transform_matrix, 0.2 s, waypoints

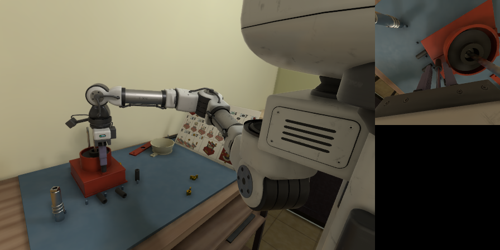R 745 125 1032, -1 1 -100, 95 -30 -1, 28. Base. Camera 140 353 1362, 65 -69 -30, -71 -70 7
matrix: 0.305 0.952 -0.005 0.745 0.952 -0.305 0.008 0.125 0.006 -0.007 -1.000 1.032; gripper: 0.028
base: 0.000 0.000 0.000

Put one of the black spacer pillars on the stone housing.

matrix: 0.298 0.955 -0.003 0.739 0.955 -0.298 0.009 0.121 0.007 -0.006 -1.000 1.076
